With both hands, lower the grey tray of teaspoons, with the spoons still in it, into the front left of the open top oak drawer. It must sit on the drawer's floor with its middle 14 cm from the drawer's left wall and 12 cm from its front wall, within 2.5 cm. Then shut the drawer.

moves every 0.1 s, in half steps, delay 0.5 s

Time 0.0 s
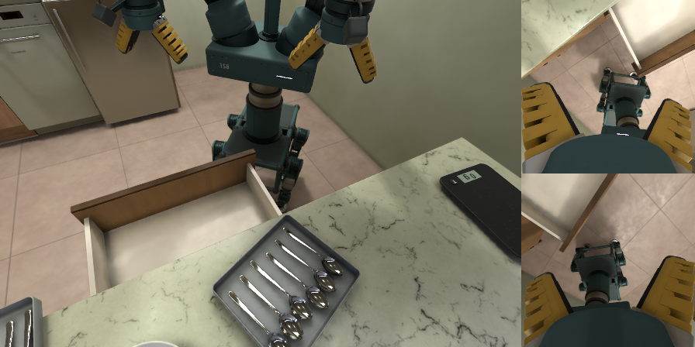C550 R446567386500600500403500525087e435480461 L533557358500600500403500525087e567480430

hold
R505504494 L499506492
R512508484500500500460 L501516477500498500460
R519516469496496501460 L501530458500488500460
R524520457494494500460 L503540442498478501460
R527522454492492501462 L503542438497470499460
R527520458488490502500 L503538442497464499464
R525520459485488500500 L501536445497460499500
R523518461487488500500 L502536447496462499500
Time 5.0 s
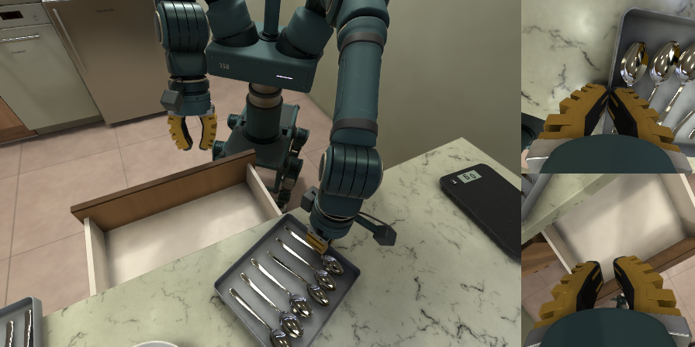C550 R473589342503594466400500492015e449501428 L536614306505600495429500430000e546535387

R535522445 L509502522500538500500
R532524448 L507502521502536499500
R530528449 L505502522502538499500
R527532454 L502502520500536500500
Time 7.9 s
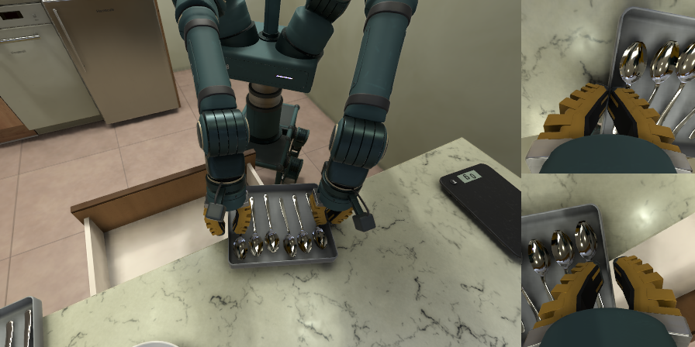C550 R490614311503594466400500490015e469545407 L540614319501600493400500492000e556520392

R499492498 L499492498
R499484498 L500482500
R500476500 L500476500
R501474502 L500476500
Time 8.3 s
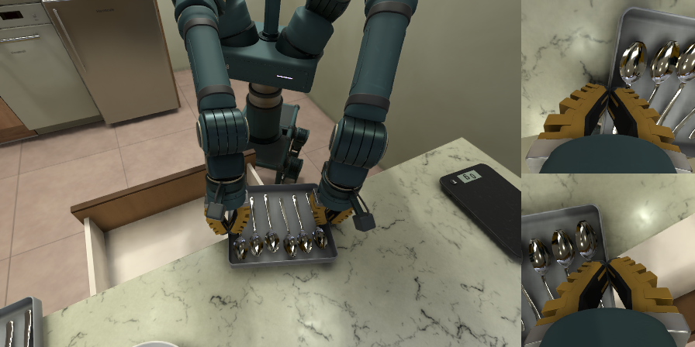C550 R490613311503594466400500490000e469545407 L540614319501600493400500492000e556520392

R500478500 L500478500
R500486500 L500484500
hold
R500498500
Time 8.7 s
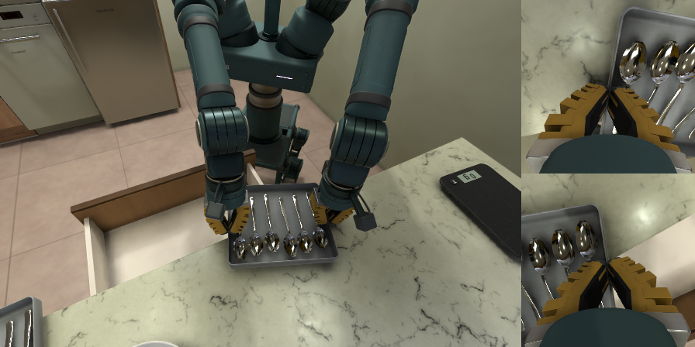C550 R490612311503594466400500490000e469543407 L540612318501600493400500492000e556518393

hold
hold
R490500507 L490500507
R476500516 L476500518
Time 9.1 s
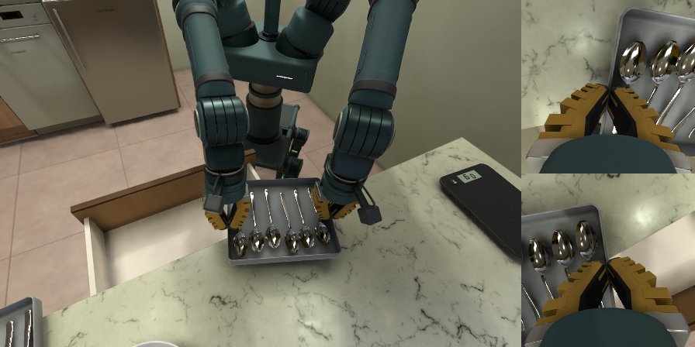C550 R490608311503594466400500490000e469541407 L540608319501600493400500492000e556517393

R460498525500498500500 L459498530500498500500
R449498531500494500500 L446498542500494500500
R441498533500488500500 L435498554500488500500
R435498533500482500500 L428498565502484499500
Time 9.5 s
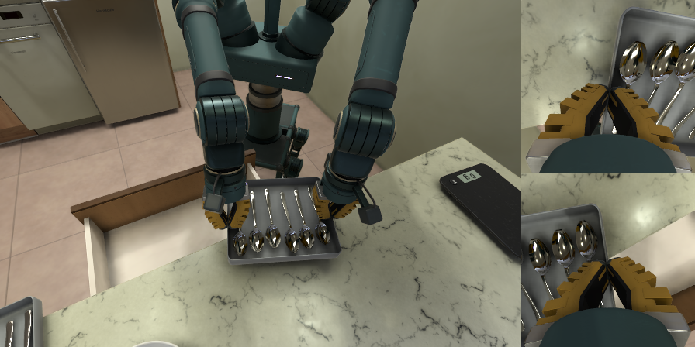C550 R490608311503594466400500490000e468540407 L540608319501600493400500492000e556516394

R435500533500480500500e426476519 L425498568502480499500
R434504531500478500500e426484519 L423502569500480500500
R434512531500478500500 L421512569500478500500
R440522530499478498500 L426522565500478500500
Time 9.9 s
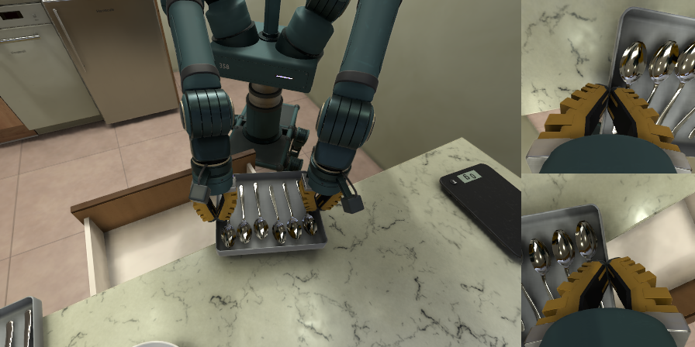C550 R481608317504594466401500487000e458530410 L531608326501600493401500488000e551511397

R451544524502478499500 L435544560502478499500
R461564517500478500500 L443564552502480499500
R475584508500484500500 L461584536500484500500e451542486
R489594504500490500500 L477592520500490500500
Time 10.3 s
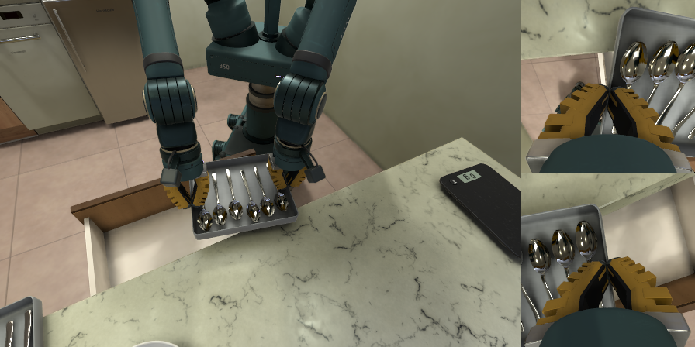C550 R467608323509594467404500472000e443526414 L515608340502600493404500473000e540504402

R498602501500494500500 L493600511
R500602500 L497600503
R500602500 L498602501
R500598500 L500600500498500501500
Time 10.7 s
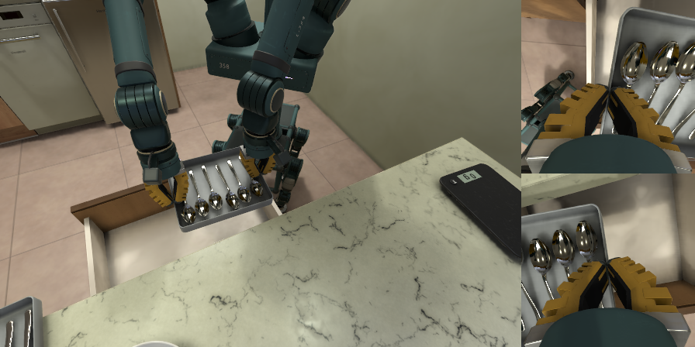C550 R457619328515594469410500457000e434533415 L502619352503600494409500458000e527508403

R500594500 L500594500
R500584500 L500584500
R501570502 L500568500
R501552502 L500550500
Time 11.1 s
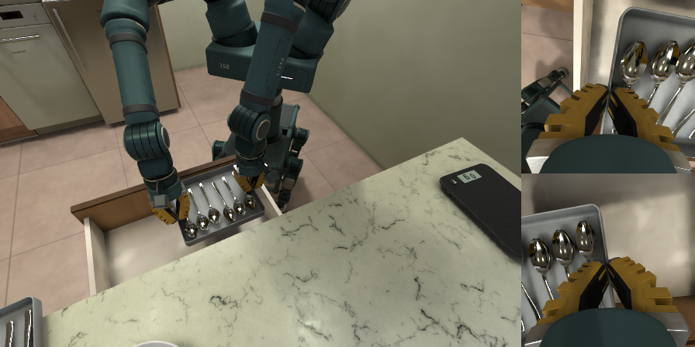C550 R456640328516594470411500454000e435549411 L500640354504600495411501455000e521523397

R500538500 L500536500
R500530500 L500530500
R500520500 L499520498
R500514500 L500516500
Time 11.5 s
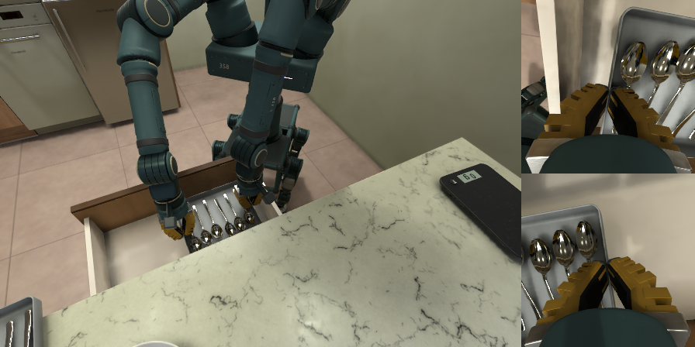C550 R456660328516594470411500454000e438565410 L500660354503600494411501455000e518539393

R502508499
hold
hold
hold
